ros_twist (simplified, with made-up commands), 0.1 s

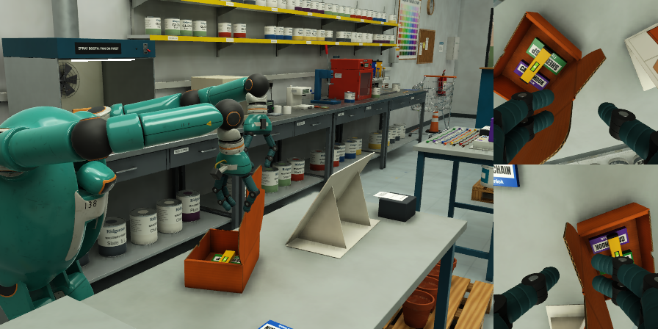R 614 -158 1062, 5 21 -98, -95 31 1, 31, tips 0 -25 145, 12 23 147, -12 23 147. L 609 144 1100, 7 -17 -98, 79 61 -6, 42, tips 0 31 146, 12 -29 146, -12 -29 146. Base. Camera 875 -1306 1438, -20 95 -23, 98 21 1

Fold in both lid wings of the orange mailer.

right_twist: {linear: {x: 0.000, y: 0.000, z: 0.000}, angular: {x: 0.00, y: 0.00, z: 0.00}}
right_gripper: {position: 0.032}
right_thumb: {thumb_x: 0.000, thumb_y: 0.000, thumb_z: 0.000}
right_index: {index_x: 0.000, index_y: 0.000, index_z: 0.000}
right_middle: {middle_x: 0.000, middle_y: 0.000, middle_z: 0.000}
left_twist: {linear: {x: 0.040, y: 0.079, z: -0.146}, angular: {x: -0.01, y: -0.09, z: -1.26}}
left_gripper: {position: 0.042}
left_thumb: {thumb_x: 0.000, thumb_y: 0.000, thumb_z: 0.000}
left_index: {index_x: 0.000, index_y: 0.000, index_z: 0.000}
left_middle: {middle_x: 0.000, middle_y: 0.000, middle_z: 0.000}
cmd_vel: {linear: {x: 0.000, y: 0.000}, angular: {z: 0.00}}
